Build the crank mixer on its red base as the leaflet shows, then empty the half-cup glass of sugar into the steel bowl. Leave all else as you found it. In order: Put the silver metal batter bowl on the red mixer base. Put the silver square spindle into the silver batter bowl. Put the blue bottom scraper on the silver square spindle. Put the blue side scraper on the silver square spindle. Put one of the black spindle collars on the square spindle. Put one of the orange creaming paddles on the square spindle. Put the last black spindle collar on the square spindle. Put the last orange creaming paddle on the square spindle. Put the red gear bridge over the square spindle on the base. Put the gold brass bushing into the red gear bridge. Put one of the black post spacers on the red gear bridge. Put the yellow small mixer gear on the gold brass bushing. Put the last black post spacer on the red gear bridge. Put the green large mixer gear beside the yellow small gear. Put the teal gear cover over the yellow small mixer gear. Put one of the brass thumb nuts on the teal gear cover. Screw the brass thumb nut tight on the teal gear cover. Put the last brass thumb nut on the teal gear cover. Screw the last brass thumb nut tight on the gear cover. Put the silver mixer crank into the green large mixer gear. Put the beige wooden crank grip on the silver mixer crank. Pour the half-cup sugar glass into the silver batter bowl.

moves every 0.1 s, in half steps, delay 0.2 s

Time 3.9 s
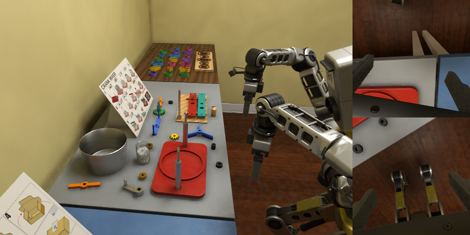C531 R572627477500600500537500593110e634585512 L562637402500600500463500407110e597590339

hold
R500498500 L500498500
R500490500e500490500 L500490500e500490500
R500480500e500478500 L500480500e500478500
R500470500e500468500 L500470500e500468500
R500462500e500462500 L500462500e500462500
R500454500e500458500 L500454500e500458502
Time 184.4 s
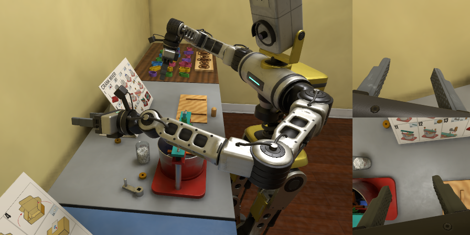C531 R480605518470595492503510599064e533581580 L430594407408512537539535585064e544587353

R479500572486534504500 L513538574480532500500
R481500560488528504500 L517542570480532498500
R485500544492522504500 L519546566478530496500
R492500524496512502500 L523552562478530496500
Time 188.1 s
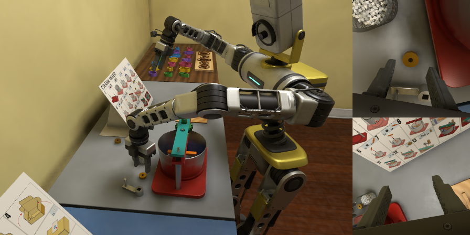C531 R474605538464593491535523591064e544584586 L465669430501600500581499441048e521582399

L500530502e500530500
L498516500e500514502
Le500506500
hold
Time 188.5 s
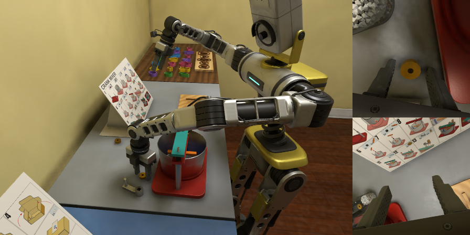C531 R474605538464593491535523591064e544584586 L465677430500600500581500441048e521588399

hold
hold
hold
L500500500500500500460
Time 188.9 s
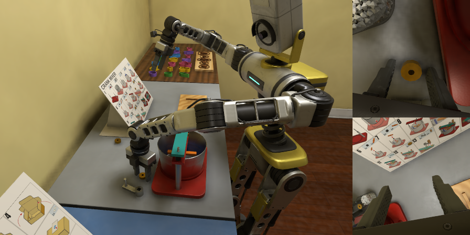C531 R474605538463593491534523591064e544583586 L465677430500600500581500441048e521589399

L500500500500500500460
L500500500500500500460
L502500500500500500490
L502486500500498500490
L502460498500492500490e500480482
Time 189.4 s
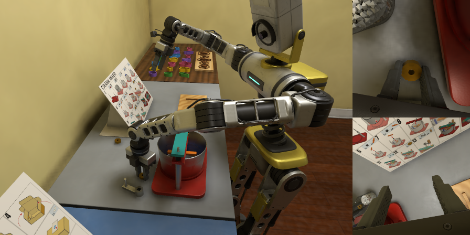C531 R474605538464593491535523591064e544583586 L465677430500600500581500441027e521588399

L506434494500484500500
L516416490500476500500
L524406486500470500500
L526404484502468498500
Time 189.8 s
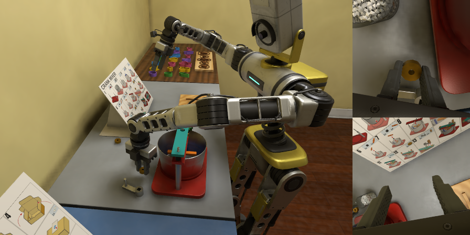C531 R474605538464593491534523591064e544583586 L467664429499600500587500451027e522579393

L528404484502468498500
L530406484500466498500e530428472
L534408480500466498500e534428474
L538410476500468500500
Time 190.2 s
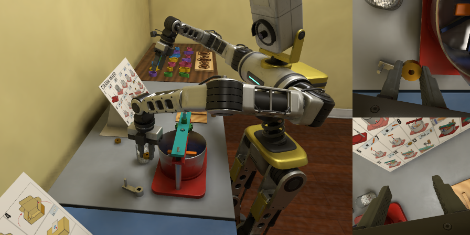C531 R474605538464593491535523591064e544583586 L473643425500600500596501473027e528563385

L546418471500468500500
L558430465500468498500
L568448459500468498500
L577474453500470498500
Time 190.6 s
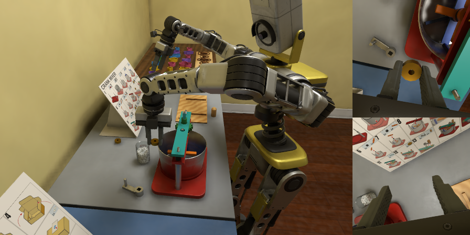C531 R474605538464593491534523591064e544583586 L483625419499600500600501498027e538550377

L575492455500472498500e555490437
L560500463500478498500
L538500476500486500500
L516500490
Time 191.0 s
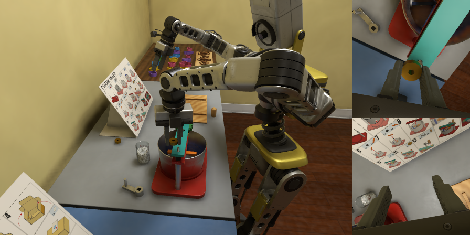C531 R474605537464593491534523591064e544583586 L498622410500600500598500518027e550546364

hold
hold
hold
L498504510
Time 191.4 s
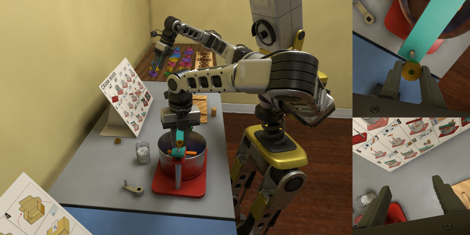C531 R474605538464593491535523591064e544583586 L500622409500600500598500521027e552545363

L494506518498500498500
L494508516
L496512510
L500514504
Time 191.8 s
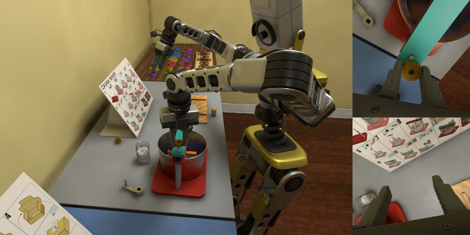C531 R474605538464593491535523591064e544583586 L500623411501600499598500521027e550545365

L500514502
L500514500
L500512500
hold
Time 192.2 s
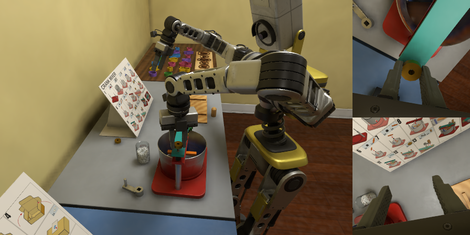C531 R474605538464593491534523591064e544583586 L499626412501600499598500521027e548546366

L500502500
hold
hold
L500500500500454500500e500504496
L500502500500410500500
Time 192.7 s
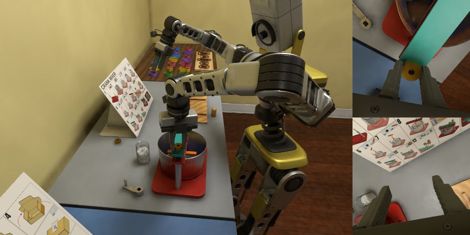C531 R474605538464593491534523591064e544583586 L499627412501600500598500521027e548547366

L500502500500394500500e500502498
L500500500500394502500e500504496
L500502500500392502500e500506494
L500500500500392500500
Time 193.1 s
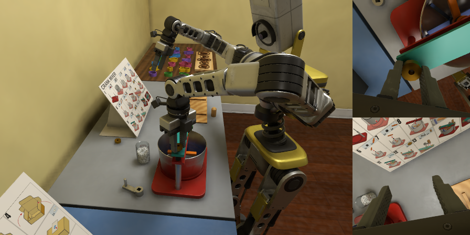C531 R474605538463593491534523591064e544583586 L499627412501600500559500581027e548547365

L498502500502392500500e500502498
L498502500500392500500
L498502498500394500500e500504498
L498500498500394502500
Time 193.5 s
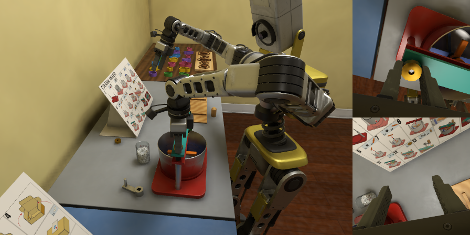C531 R474605538463593491534523591064e544583586 L500628412501600501482499598027e548547365

L498502498500392502500e502504496
L498502498500392500500
L500502496500392500500e498504498
L500500498500390500490
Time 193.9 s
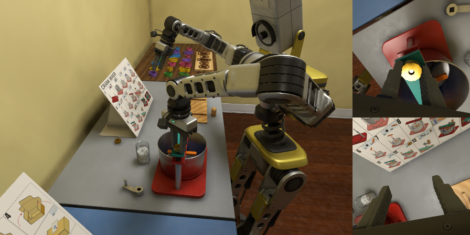C531 R474605538464593491535523591064e544584586 L499628413500600501418499557028e548547365

L502502500500388500490
L502502500500404500490
L500502500500482500490
L500502498500564500490
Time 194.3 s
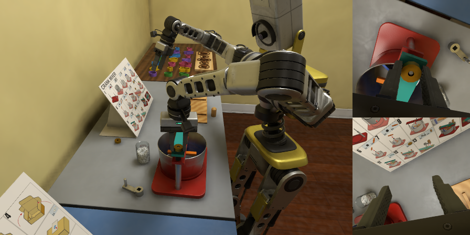C531 R474605538463593491534523591064e544583586 L499628412499600500401499484028e549545367

L500502498500604500490
L500502498500614500500
L500502498500616500500
L500502498498616500500e494522488
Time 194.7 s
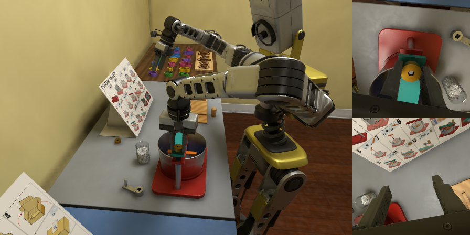C531 R474605538464593491534523591064e544584586 L499628412500600501411499545027e548550363

L500502498498616500500
L500502498498614500500
L500502498498614500500
L500502498498614500500e496518494
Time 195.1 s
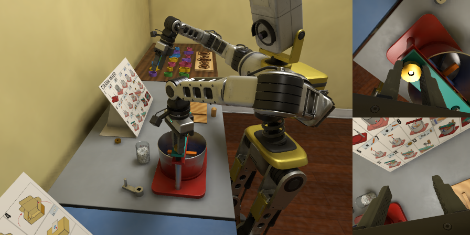C531 R474605538463593491534523591064e544583586 L499628412500600501476499597027e547555361

L500502498498614500500
L500502498498614500500
L500502498498614500500e496516494
L500502498498614500500
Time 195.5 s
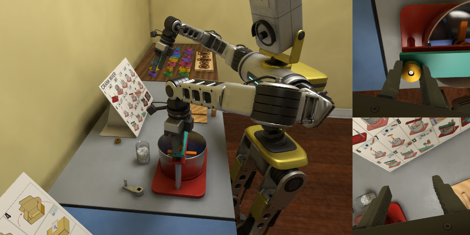C531 R474605538464593491535523591064e544584586 L499628413500600500557500582027e546560359

L500502498498614500500
L500502498498614500500e498512496
L500502498498614500500
L500502498498616502500
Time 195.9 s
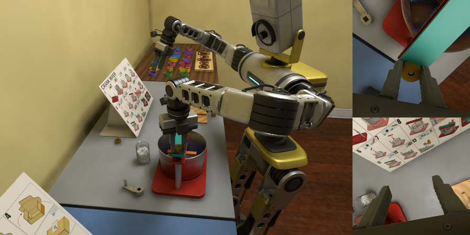C531 R474605538463593491534523591064e544583586 L499628413500600500599500511027e545563358

L500502498498616502500
L498502498498614500500e500508496
L498502498500614500500
L498502498500614500500
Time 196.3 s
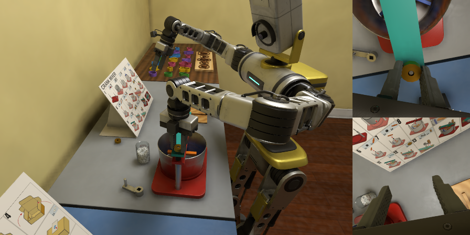C531 R474605538464593491535523591064e544584586 L500629413500600500573500432027e545566357

L500502498498614500500
L500502498498614502500e500506498
L500502498500614500500
L500502498498606500500
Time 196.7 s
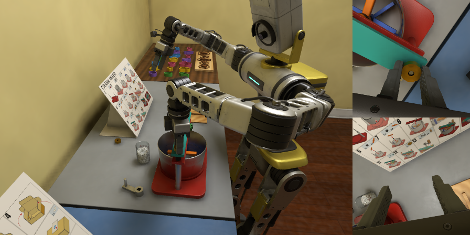C531 R474605538464593491535523591064e544584586 L500629412499600500496500400027e545568356

L500502498498566500500
L500502498500524500500
hold
hold
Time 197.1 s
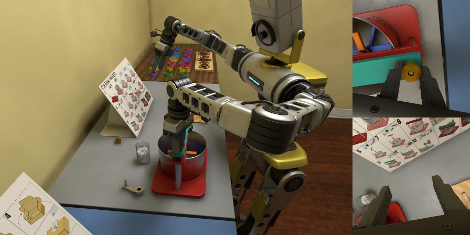C531 R474605538463593491534523591064e544584586 L500629412499600501448500415027e544570355

L500500500
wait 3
L500500498500454500512
L500502498500406500500
L500502500500388500500
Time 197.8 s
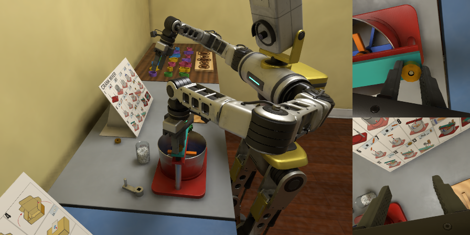C531 R474605538464593491535523591064e544584586 L500629412499600500451500413027e544570355

L500500502500388500500e500484506
L500498502500388500500
L500498500502388500500
L500500498502388500500e504484502
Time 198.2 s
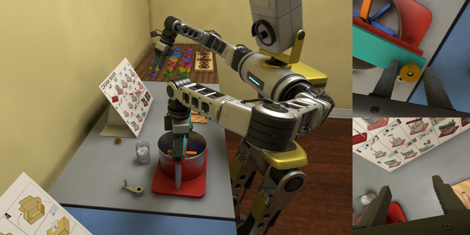C531 R474605538464593491535523591064e544584586 L500629412499600499521500402039e544568356

L500500498500388500500
L500500502500388500500
L500500502500388500500
L500500500500386500500
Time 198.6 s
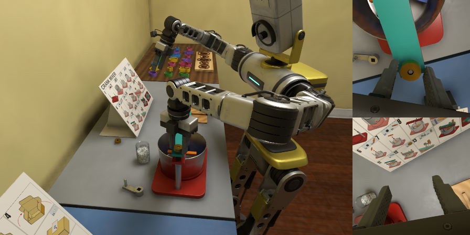C531 R474605538463593491534523591064e544584586 L500629412500600499591500460039e545565357

L500500500502386500500e504482504
L500500500502388500500
L500500500500388500500
L500502500500388500500
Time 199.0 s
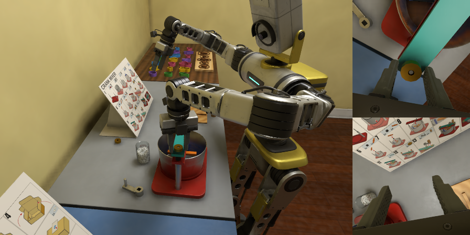C531 R474605538463593491534523591064e544583586 L500629412501600500591499542039e545562358

L500500500500388500500e504480508
L500500500500388500500
L500498500500388500500
L500500500500388500500
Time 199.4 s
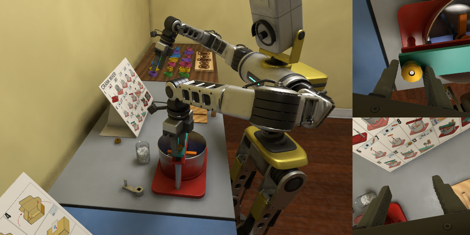C531 R474605538464593491535523591064e544584586 L500629412501600500529500596039e546558359

L500500500500388500500e504476510
L500500502500388500500
L500500502500388500500
L500500500500388500500
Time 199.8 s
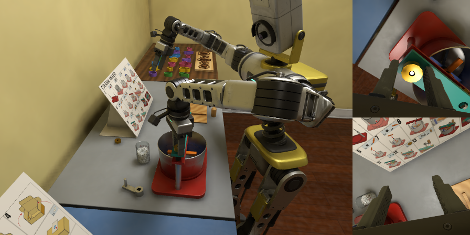C531 R474605538463593491534523591064e544583586 L499629412500600500448500585039e547554361

L500500498500388500500e506474516
L500500500500388500500
L500500500500396500500
L500500500500434500500
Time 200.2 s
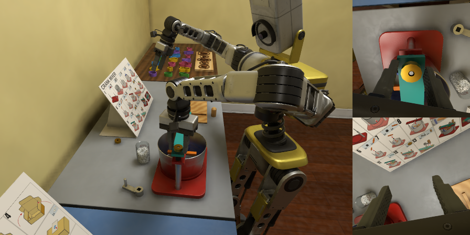C531 R474605538464593491535523591064e544584586 L499629412500600500402500518039e548548365

L500500500500476500500
L500500500
hold
hold
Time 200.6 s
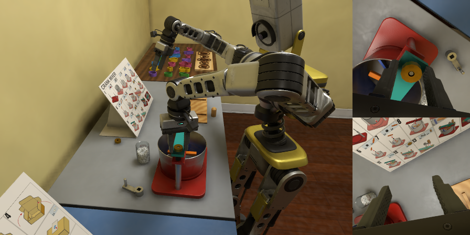C531 R474605538463593491535523591064e544584586 L500629412500600500402500478039e548547366

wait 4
L502500500500548500461
L502500500500596500500
L502500498500612500500
L502500498500614500500e496522486
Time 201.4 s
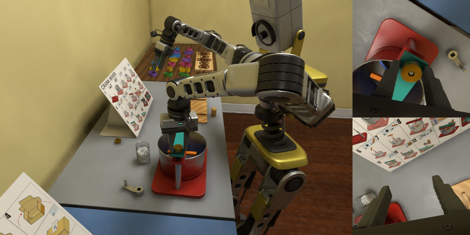C531 R474605538464593491535523591064e544584586 L499629412500600500400500503028e548549364

L502500498500614500500
L502500498500614500500
L502500498498614500500
L502500498498614500500e496518492
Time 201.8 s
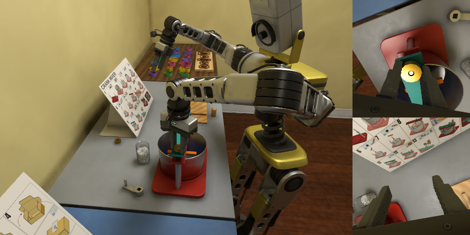C531 R474605538464593491535523591064e544583586 L499629412500600501436499577028e547554361

L502500498500616500500
L500500498500616500500
L500500498498614500500e498516494
L500500498500614500500
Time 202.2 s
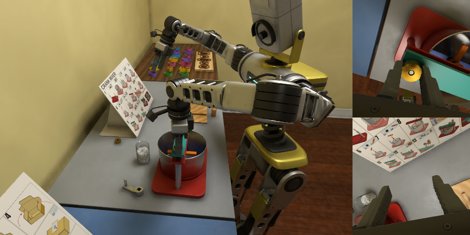C531 R474605538464593491534523591064e544583586 L500629412500600500517500599027e546559359

L500500498498614500500
L500500498498614500500e498512494
L502500498500614500500
L502500498498616500500
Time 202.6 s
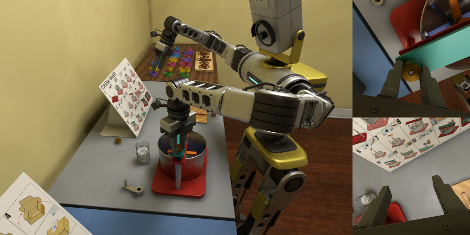C531 R474605538464593491535523591064e544584586 L500629412500600500585500552027e545563358

L502500498498616500500e498510498
L502500498500614500500
L502500498498614500500
L502500498498614500500
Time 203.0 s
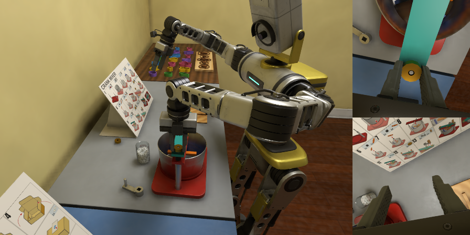C531 R474605538464593491535523591064e544584586 L499629412500600500595500469027e545565357

L502500498500614500500e500510496
L502500498500616500500
L502500498498616500500
L502500498498614500500e500510496
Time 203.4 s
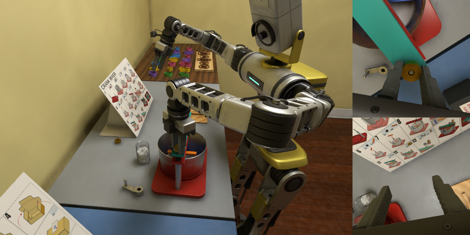C531 R474605538464593491535523591064e544583586 L499629412500600500539500408027e544568356

L502500498498614500500
L502500498498606500500
L502500498500568500500
hold
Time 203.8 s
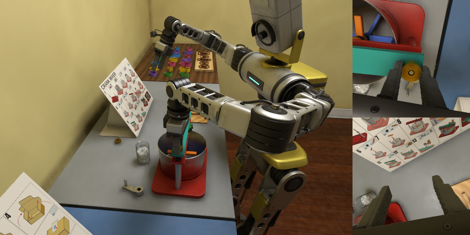C531 R474605538464593491534523591064e544583586 L499629413500600500456500410027e544571355

hold
hold
L500500500500500500500
hold
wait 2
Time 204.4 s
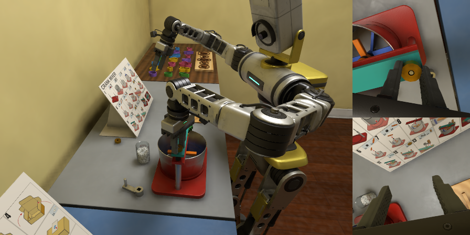C531 R474605538464593491534523591064e544583586 L499629413500600501439500421027e544572355

L502500498500452502512
L502500496500404500500
L502500496500386500500
L500500500500384500500e500482506
L500500502500386500500
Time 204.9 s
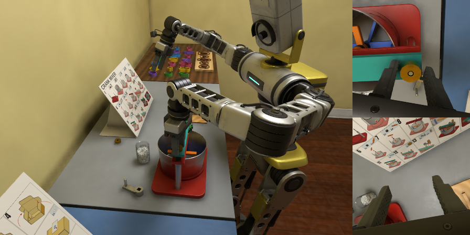C531 R474605538463593491534523591064e544583586 L500629412499600500480500402039e544571355

L500498500500386500500
L500500500500386500500
L500500500502386500500
L500500500502386500500e502484504
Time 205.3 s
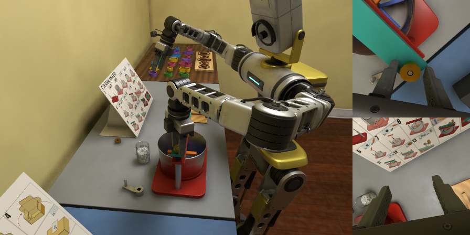C531 R474605538463593491535523591064e544583586 L500629412500600499561500421039e544568356

L500500500500384500500
L500500500500384500500
L500500500500386500500
L500500500500386500500e504484504
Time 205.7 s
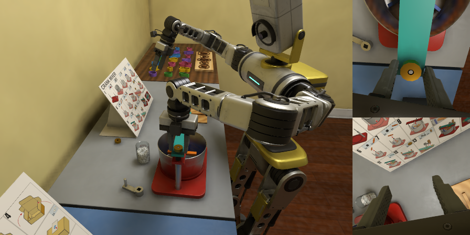C531 R474605538463593491534523591064e544583586 L500629412500600499600500495039e545565357

L500500500500386500500
L500500500502386500500
L500500500500386500500e504482504
L500500500500386500500
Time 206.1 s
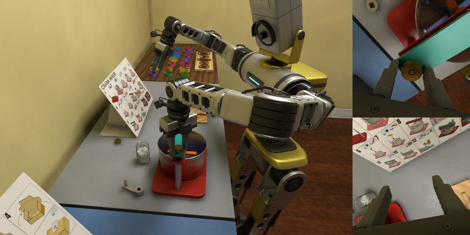C531 R474605538464593491535523591064e544584586 L500629412501600500569500572039e545563358

L500500502500386500500
L500500500500386500500
L500500500500386500500e506476508
L500500500500386500500
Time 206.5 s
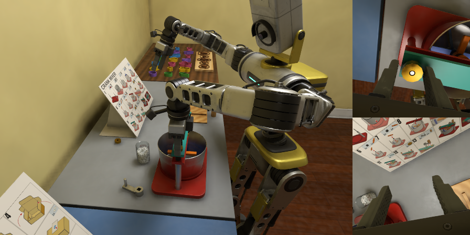C531 R474605538463593491534523591064e544583586 L500629412501600501491500600039e546559359

L500500500500386500500
L500500500500384500500
L500498500500384500500
L500500500500386500500e506474512
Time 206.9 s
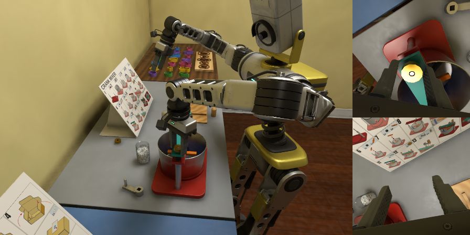C531 R474605538464593491535523591064e544584586 L500629412500600501419500558039e547554361

L500500500500394500500
L500500500500434500500
L500500500500476500500
hold
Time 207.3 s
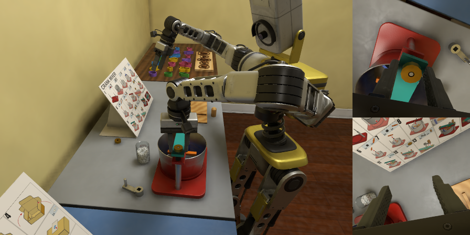C531 R474605538463593491534523591064e544583586 L500629412500600500402500483039e548550363

hold
L500500500500550500461
L500500500500596500500
L502500500500614500500
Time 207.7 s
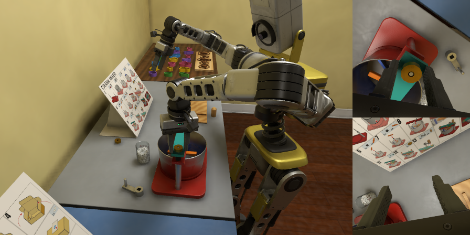C531 R474605538463593491534523591064e544583586 L500629412500600500402500482036e547551363

L502500500500616500500e496518490
L502500500500616500500
L502500500500614500500
L502500498500614500500
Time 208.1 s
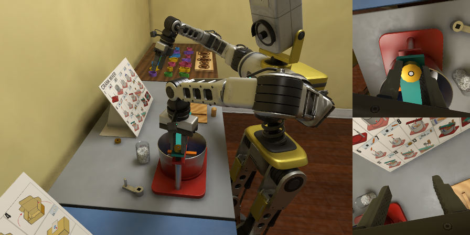C531 R474605538464593491534523591064e544583586 L499629412500600501422500562027e546555360

L502500498500616500500
L502500498498616500500e498514494
L502500498498616500500
L502500498500616500500
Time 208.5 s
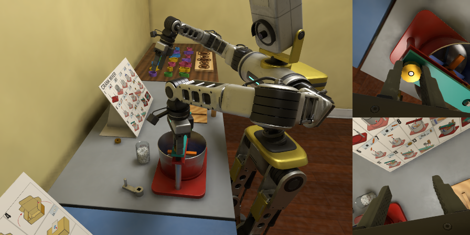C531 R474605538464593491535523591064e544583586 L499629412501600501496499600027e545560359

L502500498500614500500
L502500496498614502500e500510496
L502500496498616502500
L502500496498616500500
